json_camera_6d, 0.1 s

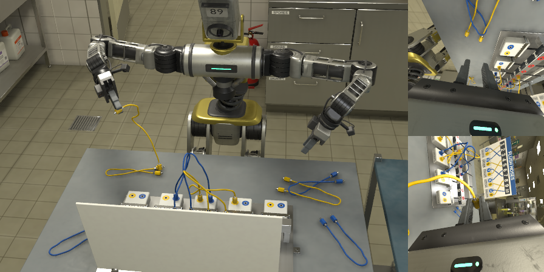R -289 -94 1749, 45 78 -44, 1 -49 -87, 15. L 345 37 1744, -42 65 64, -33 55 -77, 28. Base. Camera 1240, -4 -82 -57
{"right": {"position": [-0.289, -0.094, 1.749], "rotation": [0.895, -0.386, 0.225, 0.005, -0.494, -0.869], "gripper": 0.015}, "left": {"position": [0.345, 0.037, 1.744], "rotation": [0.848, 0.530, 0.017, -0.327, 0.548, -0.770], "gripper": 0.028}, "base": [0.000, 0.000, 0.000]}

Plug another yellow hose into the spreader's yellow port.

{"right": {"position": [-0.289, -0.059, 1.764], "rotation": [0.836, -0.549, 0.004, -0.237, -0.366, -0.900], "gripper": 0.000}, "left": {"position": [0.345, 0.036, 1.744], "rotation": [0.848, 0.530, 0.017, -0.327, 0.548, -0.770], "gripper": 0.028}, "base": [0.000, 0.000, 0.000]}
